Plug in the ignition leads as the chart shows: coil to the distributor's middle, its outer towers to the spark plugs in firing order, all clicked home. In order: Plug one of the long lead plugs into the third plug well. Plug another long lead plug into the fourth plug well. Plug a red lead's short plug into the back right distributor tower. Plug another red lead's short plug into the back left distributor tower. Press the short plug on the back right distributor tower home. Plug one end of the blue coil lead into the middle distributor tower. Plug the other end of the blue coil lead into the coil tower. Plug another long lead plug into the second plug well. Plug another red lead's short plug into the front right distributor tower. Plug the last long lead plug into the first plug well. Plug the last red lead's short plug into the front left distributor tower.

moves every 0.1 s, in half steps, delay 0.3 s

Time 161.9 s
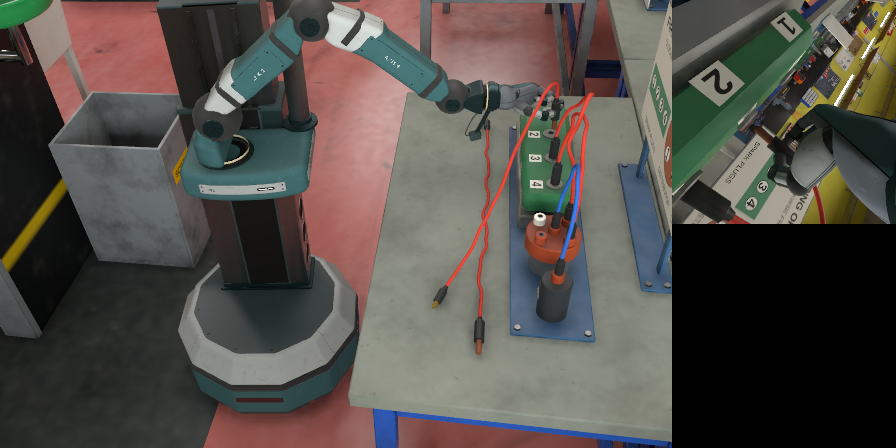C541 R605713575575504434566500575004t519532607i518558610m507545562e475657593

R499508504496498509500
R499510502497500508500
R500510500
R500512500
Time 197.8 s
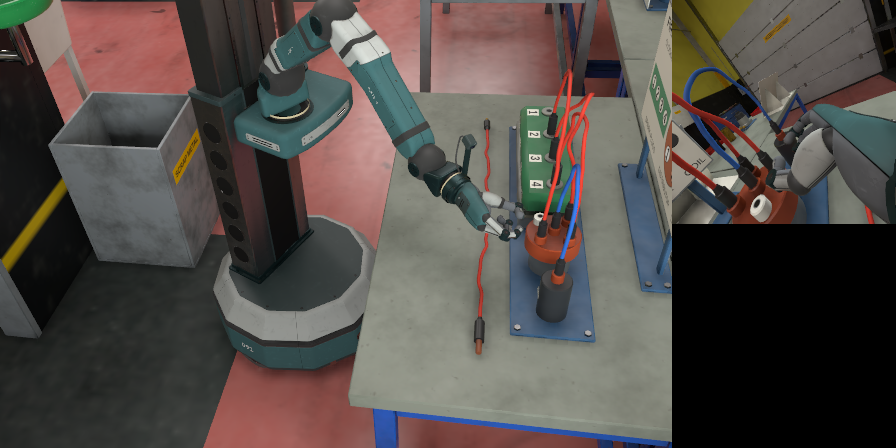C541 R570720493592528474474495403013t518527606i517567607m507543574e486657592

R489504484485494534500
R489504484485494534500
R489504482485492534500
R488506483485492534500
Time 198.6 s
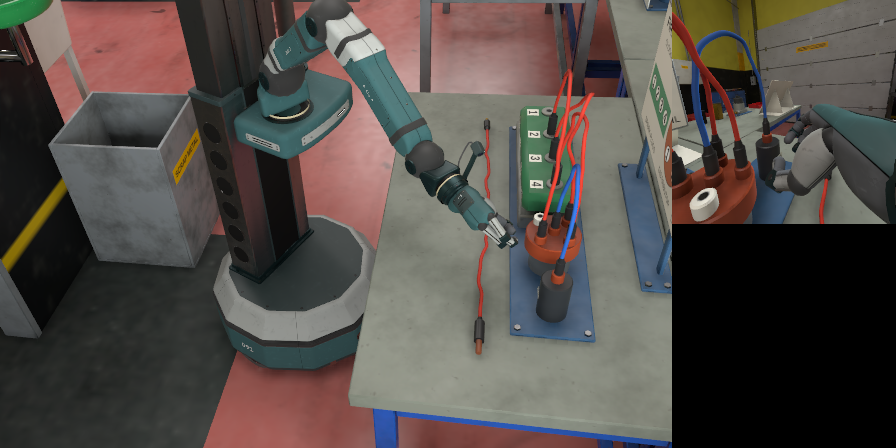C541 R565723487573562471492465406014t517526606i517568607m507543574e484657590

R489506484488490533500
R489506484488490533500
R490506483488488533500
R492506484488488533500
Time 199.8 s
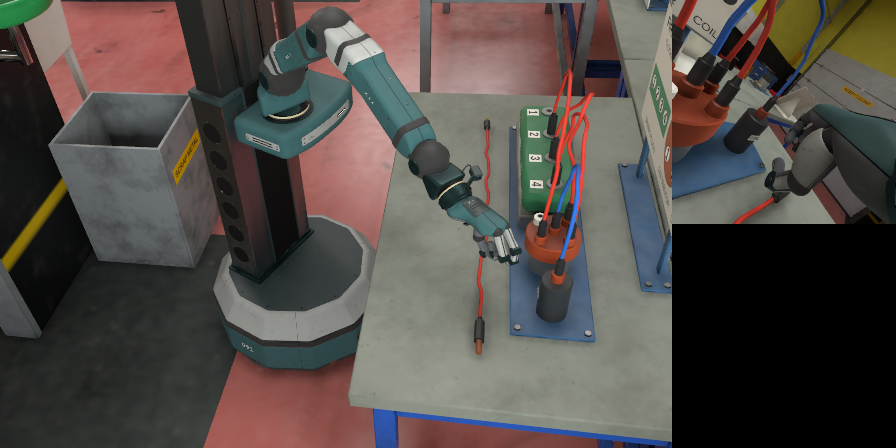C541 R557729476525589462547454424017t518525606i517569607m507543574e484662586

R489508484489484532500
R489508484489482532500
R489508484489482532500
R489508484490482530500i500501500
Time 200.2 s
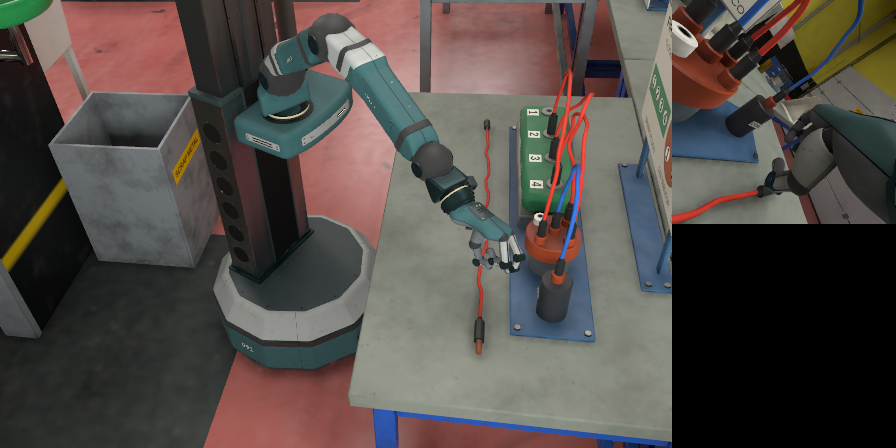C541 R554731473509589456565461434017t517524606i517570608m507543574e485665584

R488510486490482530500
R488510486490482530500t500499500
R489508484490480530500
R489510484490480530500
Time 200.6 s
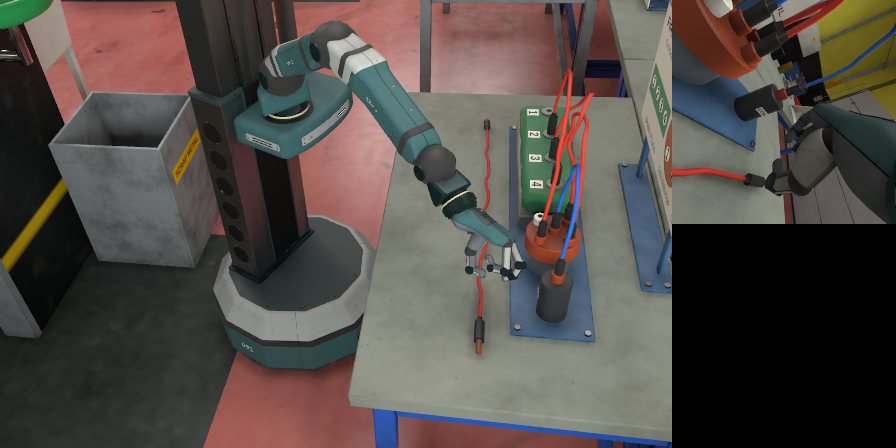C541 R552732470495586449580473447018t517524606i517570608m507543574e485668581

R489516482491482528500
R487520478491484526500
R486526475494490518500
R489528474
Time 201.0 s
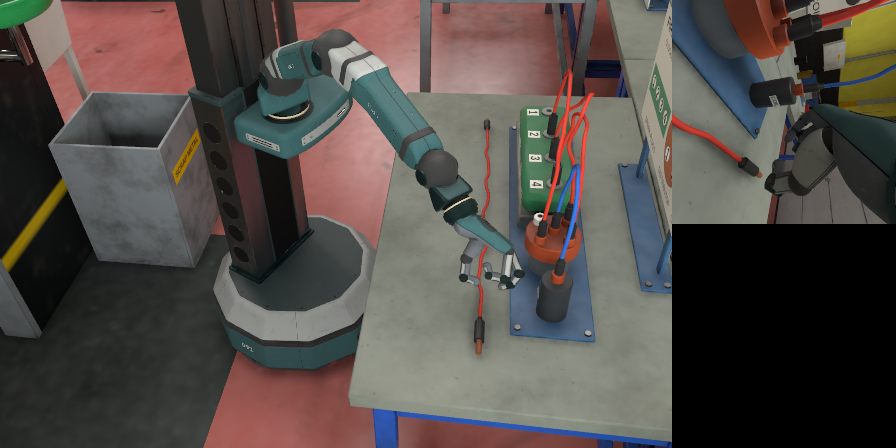C541 R549734466484579441591489460019t517523606i517571608m507543574e486671579

R493518482
hold
R497500500500500500500
hold
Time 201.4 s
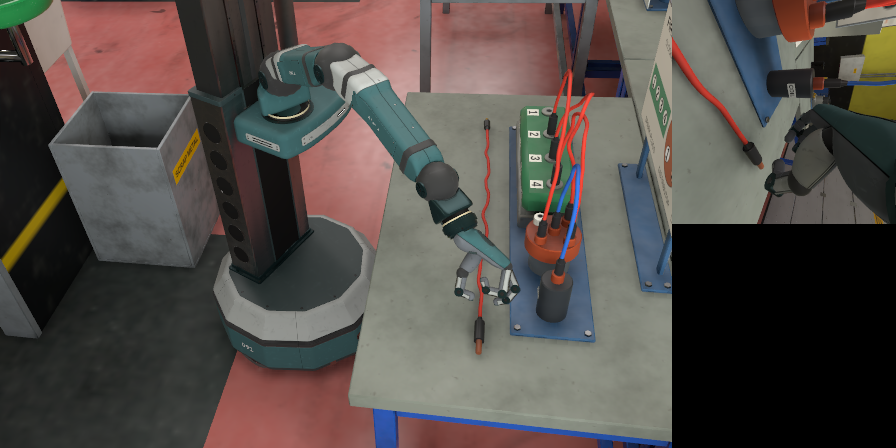C541 R546739461478574437595500468019t517523606i517571608m507543574e487678576

R500502500
hold
hold
hold
hold
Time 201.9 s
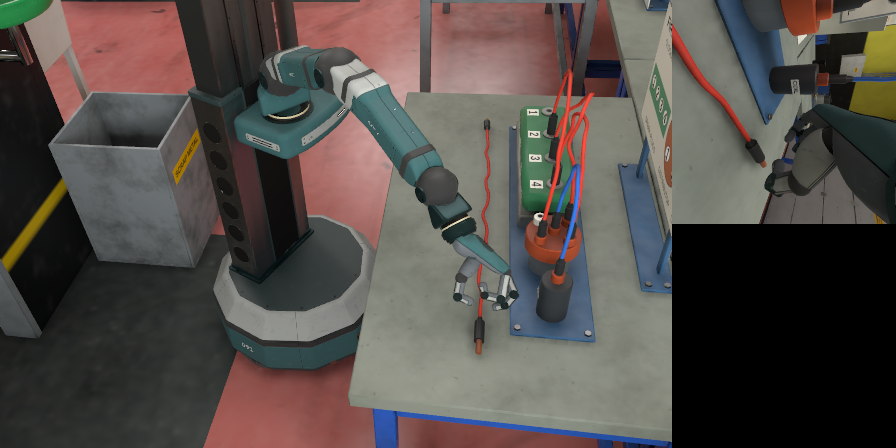C541 R546740460478574437595500468019t517523606i517571608m507543574e487679575

R499522494
R500544487500502500500
R499554482
R496546482498502499500
R493536482498502499500
R493526482500502500500
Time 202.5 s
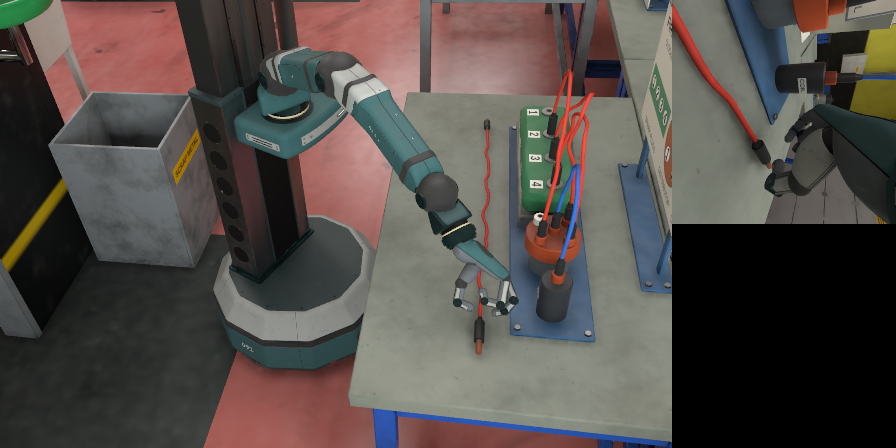C541 R546745459478575437594500467019t517523606i517571608m507543574e487682574

R498514489
R500506497
hold
Rt500505500i500495500
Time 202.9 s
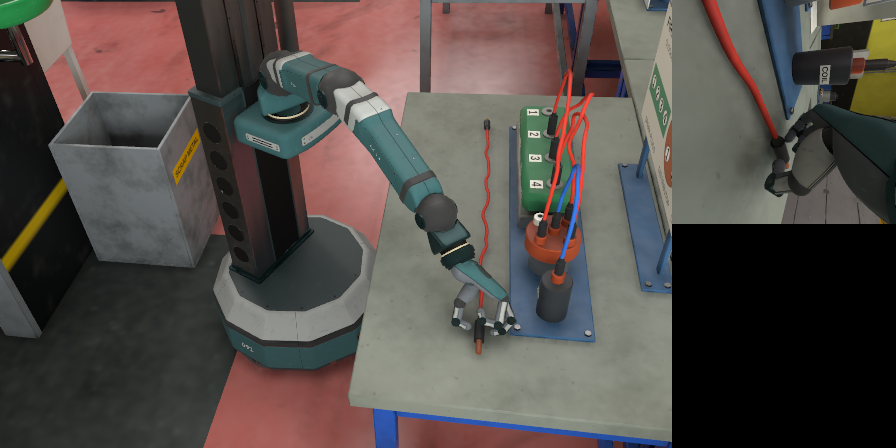C541 R545752455477575437594500466019t517523606i517571608m507543574e488690571

hold
Ri500495500
Rt501502500i501495500
Ri501495500
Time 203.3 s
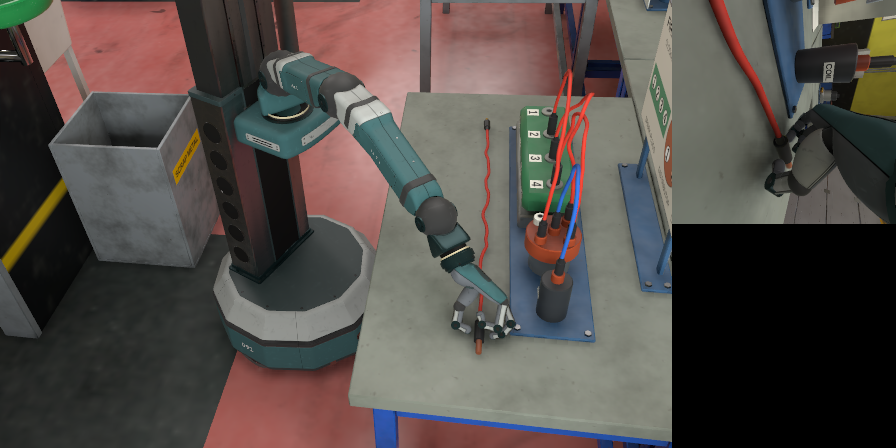C541 R544753455477574437594500466018t517524606i517570608m507543574e488691570

Rt501502500i501495500
Rt500503500i500495500
Ri499500500
Rt500507497i501493496m500500499
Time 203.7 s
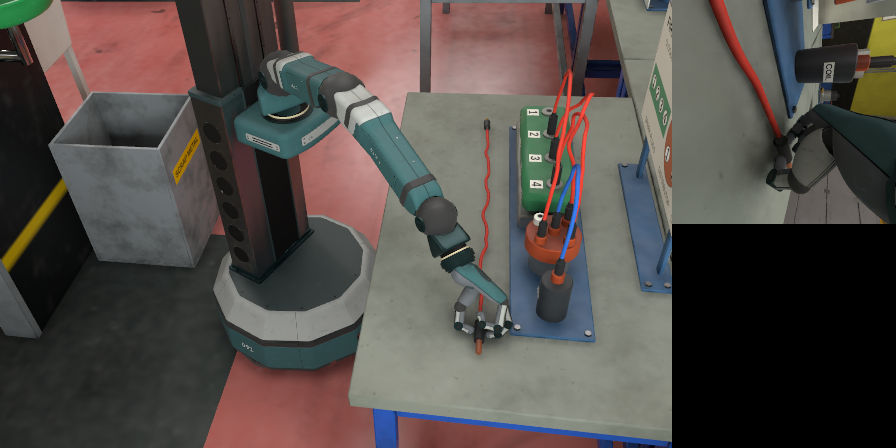C541 R544753455477574437594500466010t517528606i518563608m507543574e488691570

Rt501515493i503486491m500500497
Rt503520489i505480486
Rt502519490m500500497
Rt502520490i505478486m500500497
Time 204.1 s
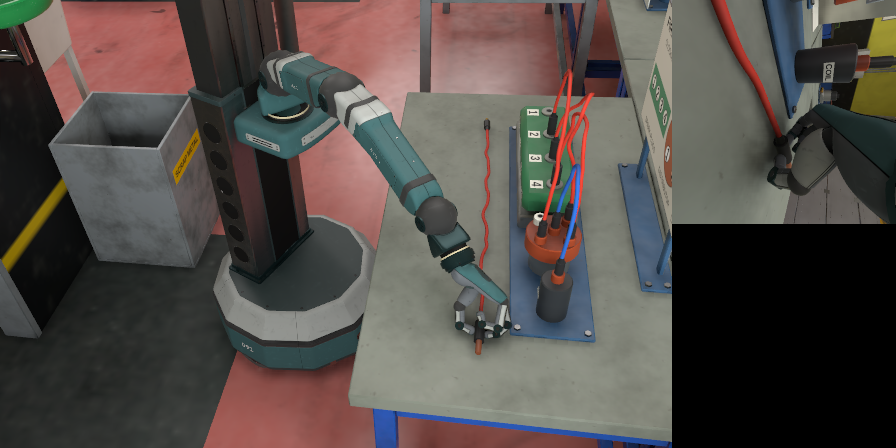C541 R545753455477574437594500466007t517530606i518561608m507543574e488691570

Rt501519490i504479487m500500497
Rt501514493i504482490m500500497
R500496500t500510495i503486492m500500497
R502476507t500508496i502488493m500500497
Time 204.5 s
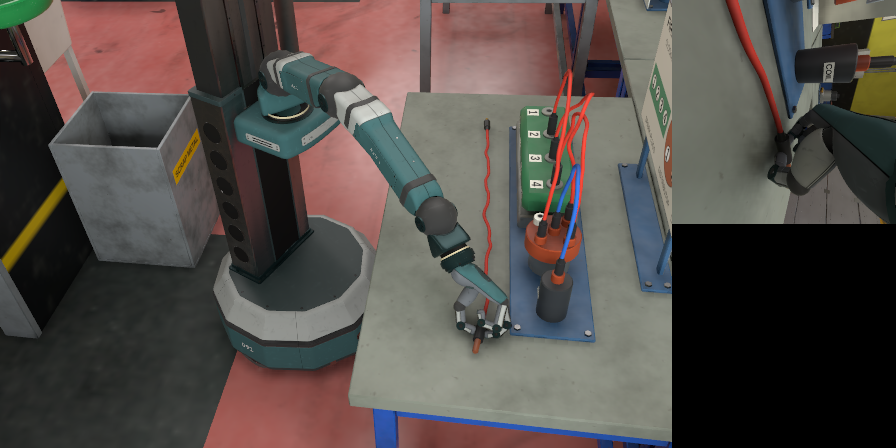C541 R545753455477574437594500466005t518532606i518561608m507544570e488691570

R502452514500500497500m500500497
R491428518502506491500m500500497
R477414518504512488500
R462406514506518482500t500509496i503487492m500501499
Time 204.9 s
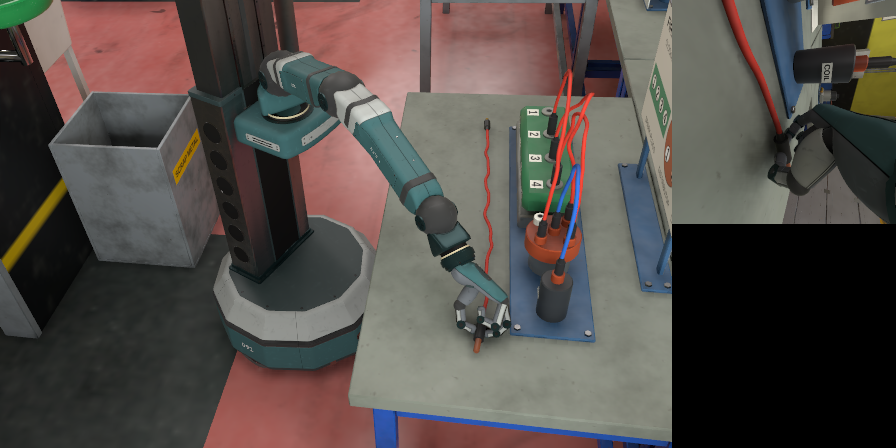C541 R545752455477575437594500466005t518532606i521560609m507544566e487689571

R450402510508524476500
R442402507508526473500t500511495i503486491
R441402508508526473500t500512494i501485490
R441400508508526473500t501513494i498485490
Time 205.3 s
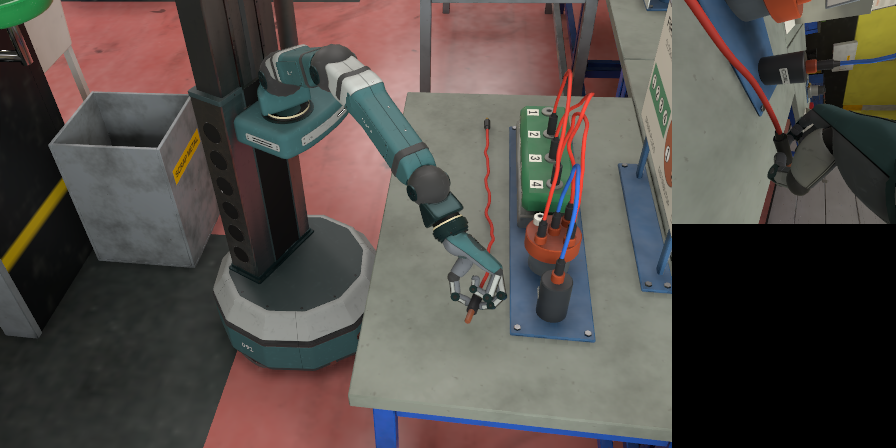C541 R541735459479578440591492459005t519532606i518560609m507544563e484675576

R441400506508526473500t503513494i496485491
R441402506506526472500t503509496i499487492m500501499
R440402507506526472500t503507497i501489493
R441400508505526474500
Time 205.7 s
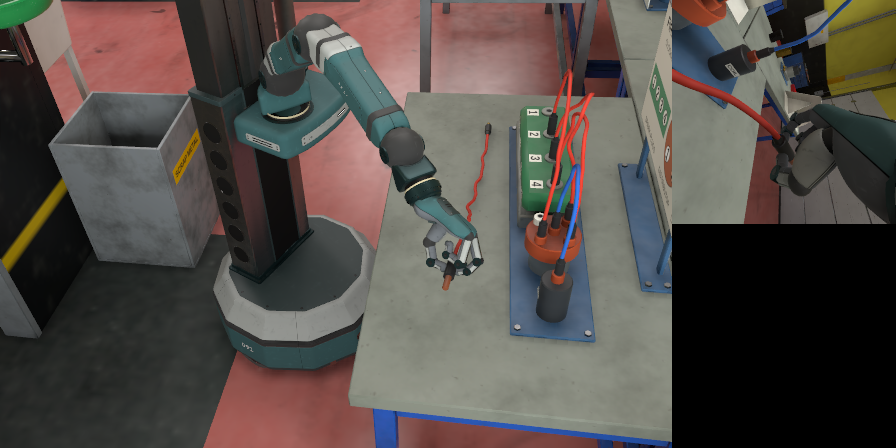C541 R529714461485584448578478442004t516533605i522560608m507545563e476661582

R441402508505524474500
R441404508503524472500t500508496i502489494
R440402507504526471500
R438400509504526471500
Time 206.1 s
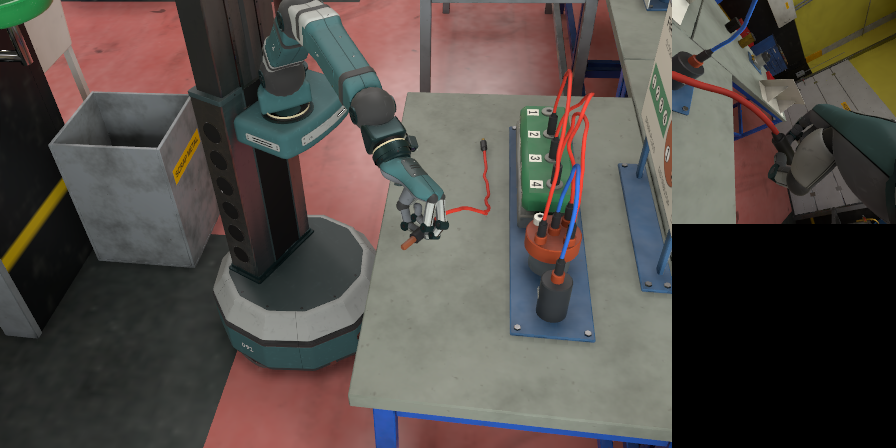C541 R517693463493588453560466427005t519533606i518559608m507546562e469652589

R441402508502524471500
R440402510502524471500
R440402510502524471500
R438404509502524471500
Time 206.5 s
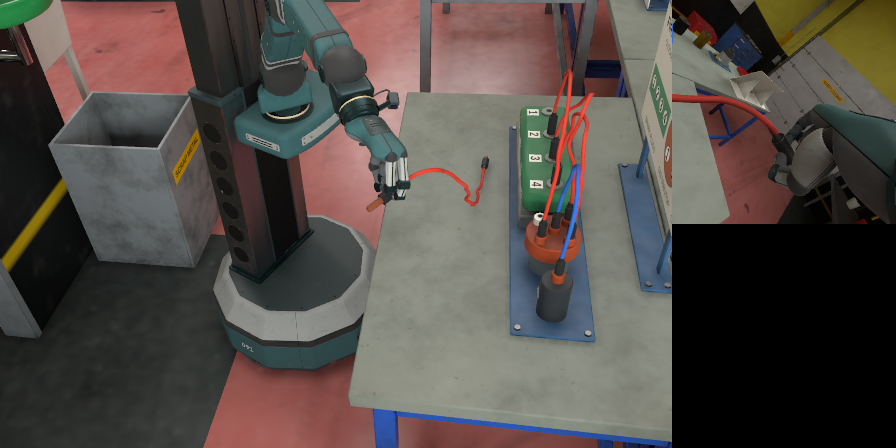C541 R506673465504590456538458417005t518532606i518559608m507546562e463646594

R441404508500524470500
R440404510500524470500
R442406511500524470500t501509496
R442408511500524470500t501511494i503486492m500500501
